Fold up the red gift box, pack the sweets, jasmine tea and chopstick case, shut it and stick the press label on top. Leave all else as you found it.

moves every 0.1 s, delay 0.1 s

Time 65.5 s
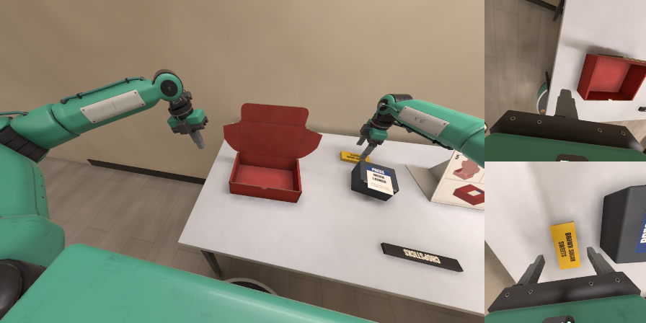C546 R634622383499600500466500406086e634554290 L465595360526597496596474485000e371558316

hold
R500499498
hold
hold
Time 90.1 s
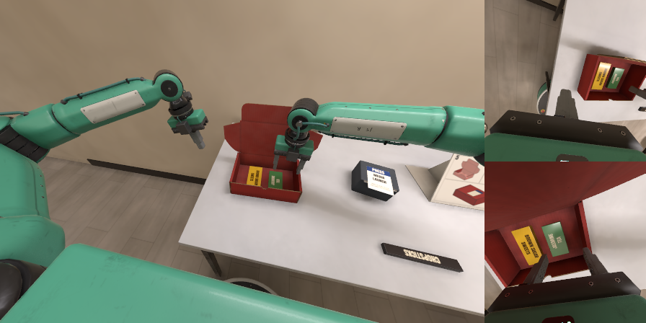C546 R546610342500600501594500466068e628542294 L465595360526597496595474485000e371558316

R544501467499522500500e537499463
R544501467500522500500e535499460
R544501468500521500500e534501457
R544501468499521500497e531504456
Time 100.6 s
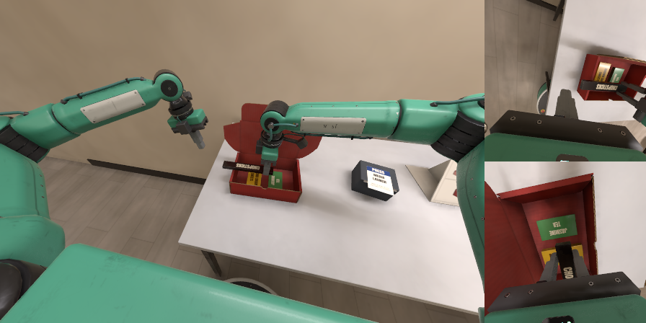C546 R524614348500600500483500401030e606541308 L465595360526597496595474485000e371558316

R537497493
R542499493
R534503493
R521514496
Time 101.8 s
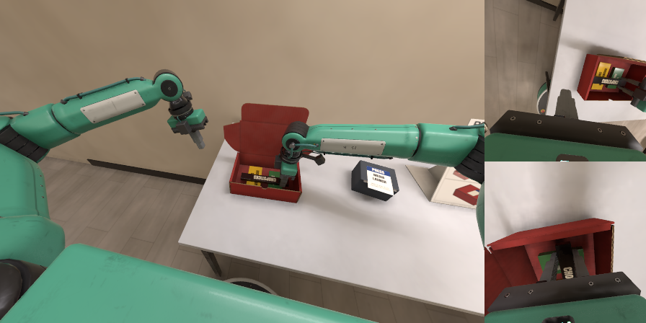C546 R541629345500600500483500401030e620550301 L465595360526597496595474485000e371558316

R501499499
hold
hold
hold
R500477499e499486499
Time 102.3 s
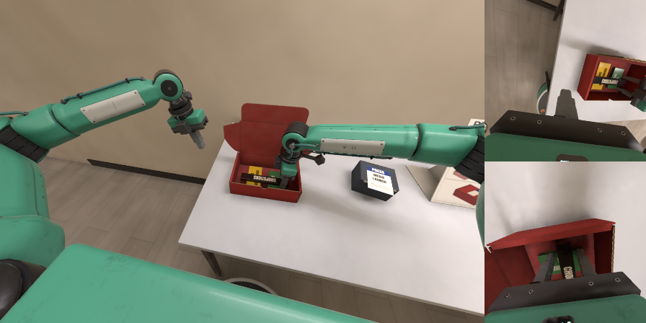C546 R541629345500600500484500401046e620550301 L465595360526597496595474485000e371558316

R502456498501499500496
R508448495502492501500
R516457490503483502490
R525470487504475503500
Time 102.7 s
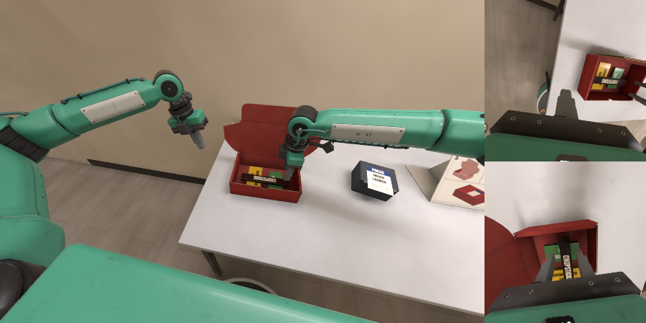C546 R544611343499600502496502400035e625541296 L465596360526597496595474485000e371558316

R529482484505471503493 L503496500
R531489485505468503500 L514484503501500503500
R531490487505467503493e531505468 L526471506501500505500
R531490491505467504500e528504468 L533464508501501507500
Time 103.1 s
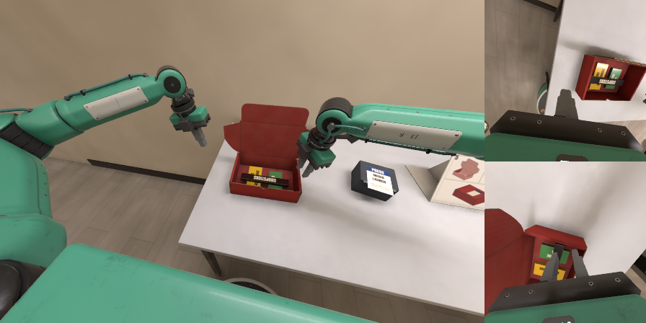C546 R556605338492599507539509408021e638542284 L471590361522597497596477485000e377555321

R531489494505468504493 L533463508501501507500
R531489498505468503500 L533462508501500506500e542474525
R531489502505468503495 L532463508501500506500e543473522
R531489506505467503500 L532463508501501506500e544473519
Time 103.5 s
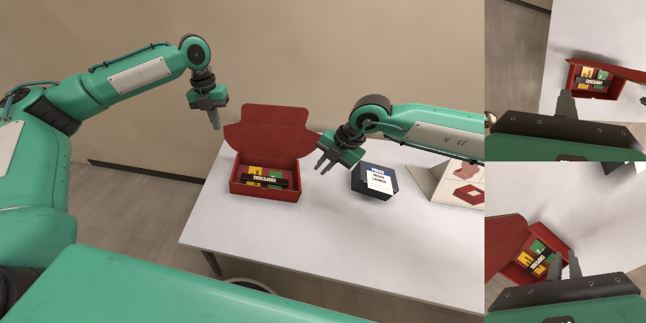C546 R569601337483598508575518436007e648544271 L484574365513599498598487484000e393544332

R532489509505467503493 L532463508502501506500
R532489510506467503500 L532463508502500506500e546466511
R530489509505470503500 L533464508501500506500e546461506
R519493505503480502500 L537471507501500505500e549467505
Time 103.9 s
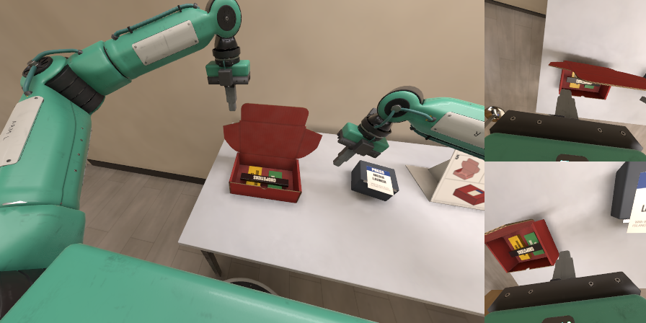C546 R580597341476597506593524472000e651547265 L496561368505600499599495484000e407535336

L542482507501501504500e551471503
R499499500 L545496507e550481503
L547505506501500501500e549493504
L547511505e549503505
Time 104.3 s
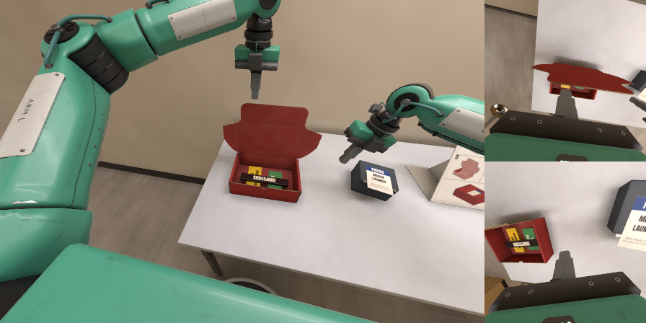C546 R583596342474597504595526484000e652548264 L516556372500600500599500483000e432522338

L545511505e546504503
L528507503e530505502
hold
L498498499
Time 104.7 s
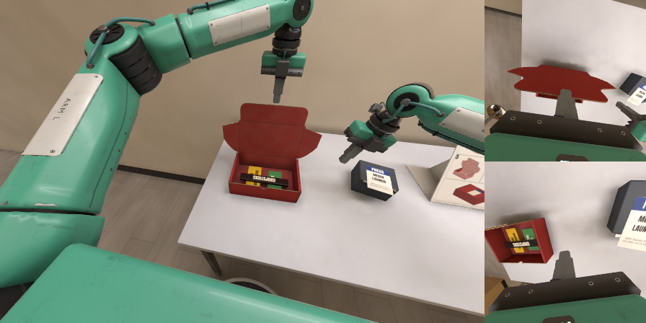C546 R583596342474597504595526484000e651548264 L529559373499600500599501483000e443523338

L497498499
hold
hold
hold
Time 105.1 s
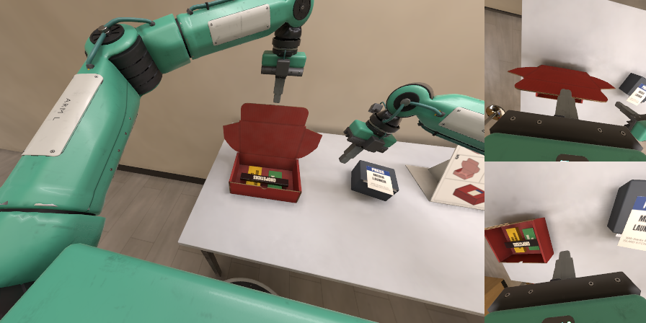C546 R583596342474597504595526484000e652548264 L529559373500600500599500483000e444523338

L497499498
hold
hold
hold
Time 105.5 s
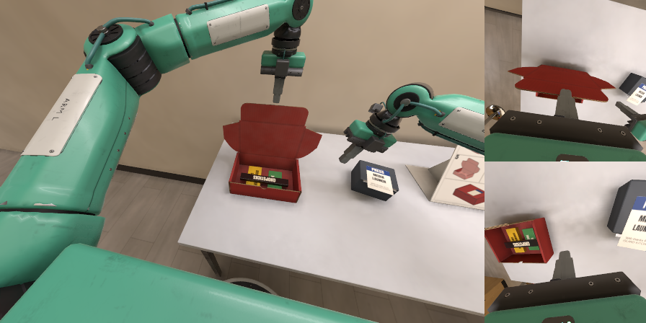C546 R583596342474597504595526484000e652548264 L528559373500600500599500483000e443523338

L498503496
L496507493
L494508490
L495505487
L495506483
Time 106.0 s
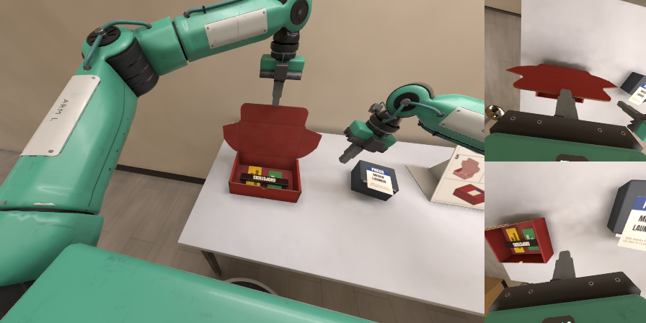C546 R583596342474597504595526484000e652548264 L528561371500600500599500483000e441524339

L494508481
L494511478502500500500
L493516476505500499500e484501500
L493523475507500499500e483502500
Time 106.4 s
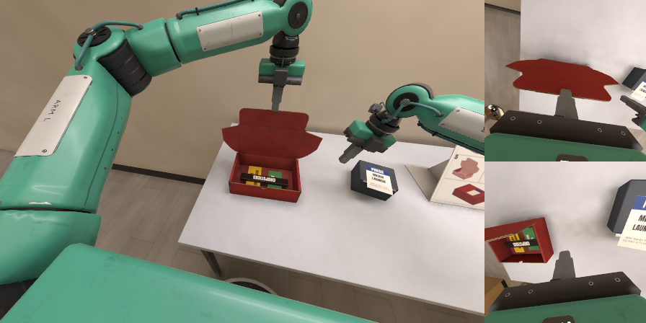C545 R583596342474597504595526484000e652548264 L526562362501600503599500483000e435523339

L494532478508500499500e485506501
L495540485509500499500
L496540491510500499500
L497537496510500499500
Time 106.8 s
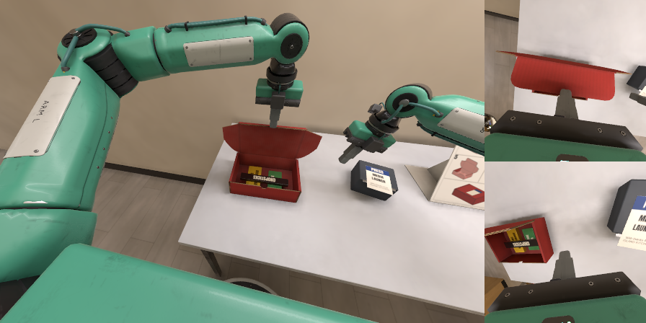C546 R583596342474597504595526484000e652548264 L525571355503599513599500483000e430525339

R499497498501500500500 L499534502509500498500
L500530509506500499500
R499499500 L499525511501499500500e501510503
L490511499495492499500e494506501
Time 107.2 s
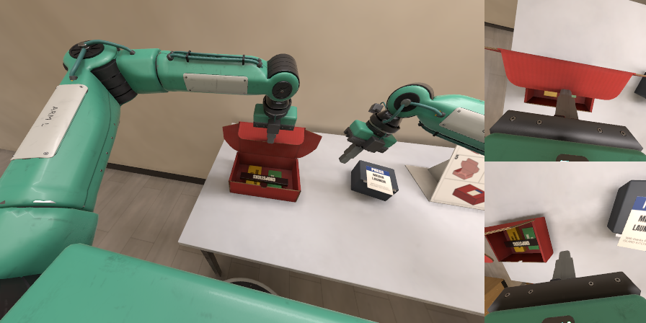C546 R583596342474597505595526484000e652548264 L525586356504597526599500483000e429531341

L481497485491484497500e484501498
L477491483490477495500
L479494490490472495500
L483497496490469495500
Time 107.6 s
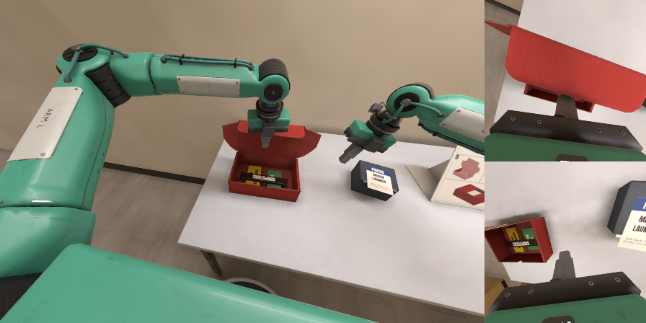C546 R583596342474597505595526484000e652548264 L518586352505599515599494509000e421531339

L485498499491468494500
L485498499491468494500
L484498498491469494500e478503495
L484498499491469494500
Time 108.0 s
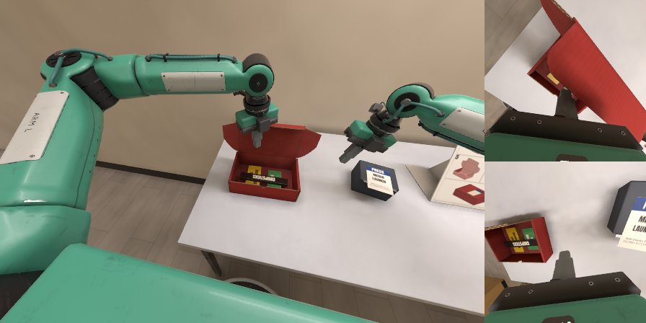C546 R583596342474597505595526484000e652548264 L513586351508600506587490548000e415533338

R499499500499502500500 L485498499492469494500
R499498503494512504500 L485498500491469494500
R498497506489523508500 L483499501491469493500
R497496507486528509500 L479499502490469492500
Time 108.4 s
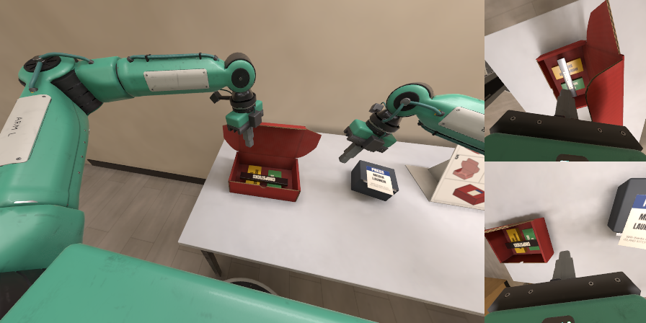C546 R583595343471596502592528472000e652548265 L506585351517598498552493585000e403535335

R497495508486529509500e497499506 L474500505491471491500e464510485
R497495508486530510500e498499504 L465501510492479488500e455517479
R498495509486530510500 L458503515494489485500e449522473
R497495509486529510500 L453504518496496484500
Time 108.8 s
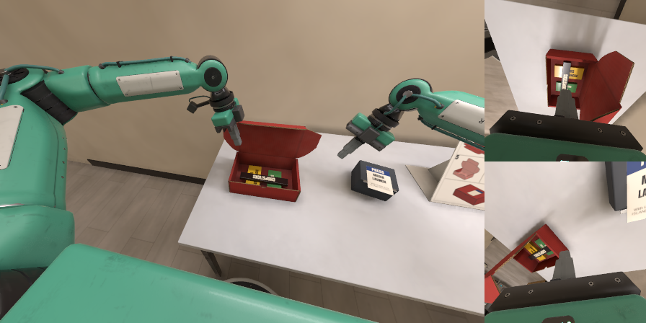C546 R582594346460592499571530436000e651548266 L496586354531595495521499598000e390539329

R497495510486529510500 L454505521497499484500
R498495510486530510500 L463505528497500484500
R498495512486530510500 L476505536497500485500
R497495514486529510500 L496506543498500488500
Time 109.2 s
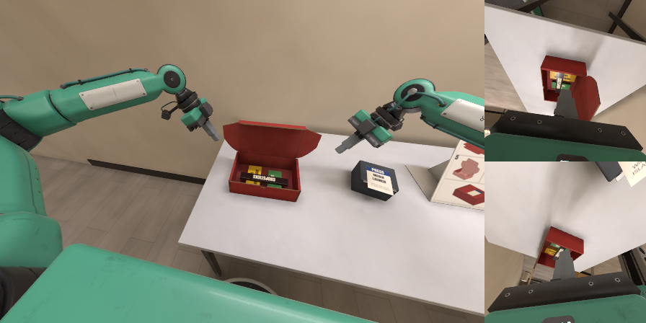C546 R582592350447585501533521408000e652549266 L478588363552585491517500599000e372550317

R495496516487528509500e498497503 L512506544499500491500
R489496523489524508500e492496514 L514503529
R483496528492518506500
R485497520495510503500
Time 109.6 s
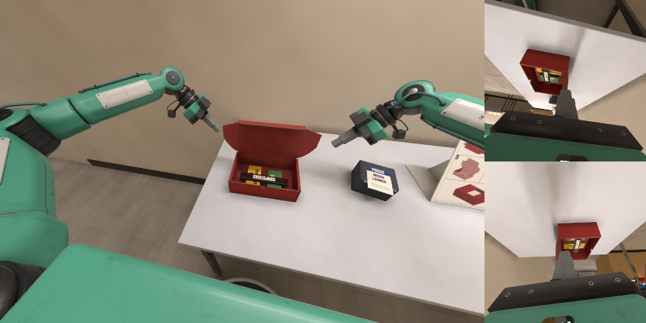C546 R579591358438578508492505400000e650548267 L479590379563577489517501599000e376555321

hold
hold
hold
hold
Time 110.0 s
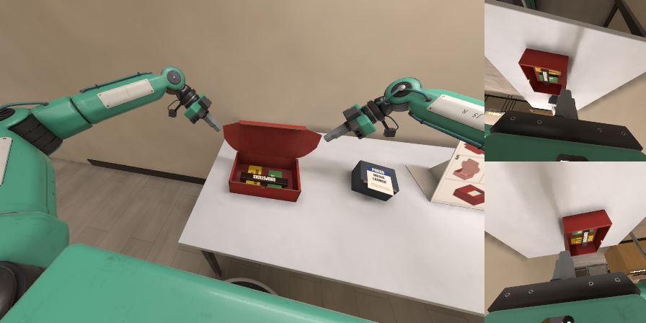C546 R576590363437577510483500401000e648548272 L480590380563577489517500599000e377555321

hold
R499499499
R499499499
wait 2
R495499498 L503499499
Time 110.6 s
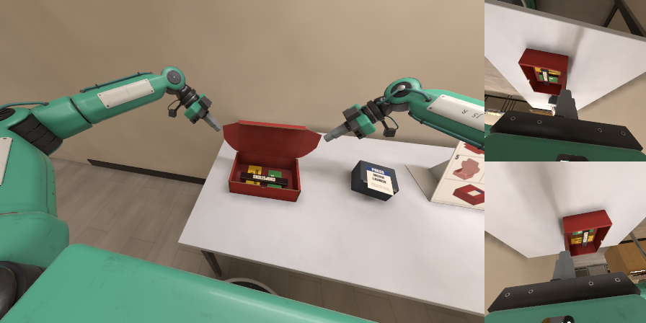C546 R575590363437577510484500401000e648548272 L480590380563577489517500599000e377555321

R491499497500501501500 L506499499
R491499498 L507499498
R495499499 L505499498500500499500
R495499499 L505499497
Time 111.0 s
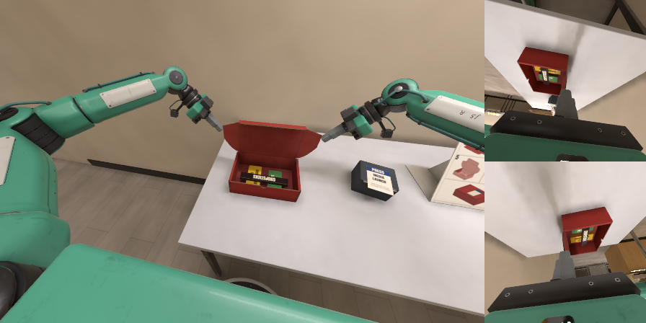C546 R573590363437576511483500402000e648548272 L481590380563577489517500599000e378555322

R493499497 L506499495
R492499494 L506499492
R491499491 L506499488
R488500487 L507500483500501499500
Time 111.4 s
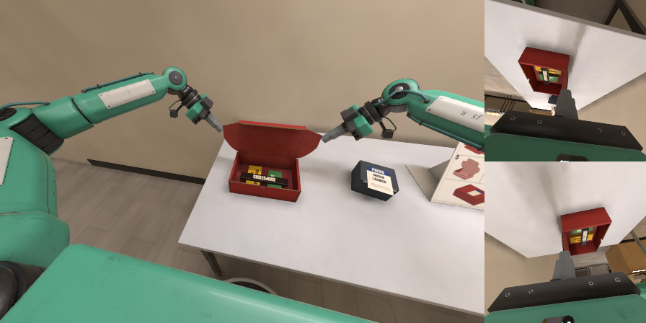C546 R572590361437577511482500402000e648548271 L481590378563577490516500599000e377555321

R487501483 L507500479e498498498
R481501479 L511500474e498497498
R475501478 L516501471
R470502481 L522502472
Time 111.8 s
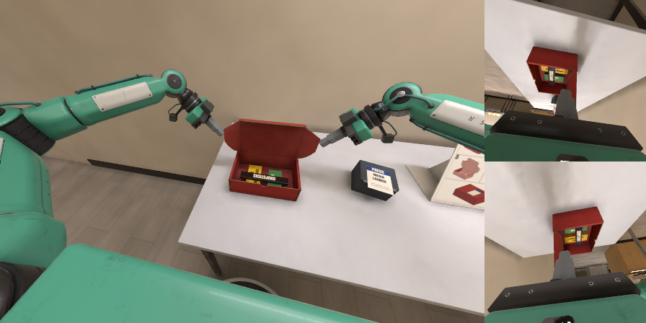C546 R568590355437577511482500402000e650548269 L484590370563577489517500599000e375554320

R469503486 L525503476
R468502494e491495514 L529501482
R469501499 L529500488
R476500503 L524500494
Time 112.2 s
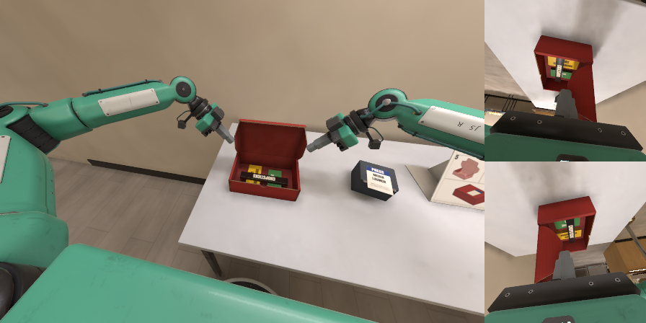C546 R554591351436576511483500402000e647546272 L495590362563577489517500599000e378553323

R483500503 L517499497
R490499503 L511499499
R496499501 L505499499
R508499496 L491499499
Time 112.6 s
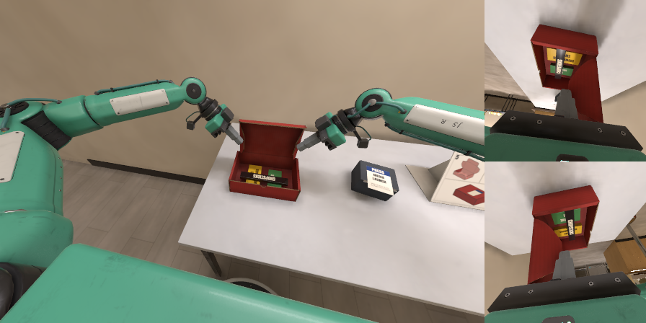C546 R549591352437576511483500402000e645546275 L500591361563577489517500599000e382553325

R520499492 L478499499
R530499494 L470499504e484500487
R533499500501500500510 L470499510500500500510
R531500506503500499509 L474500515502500500509
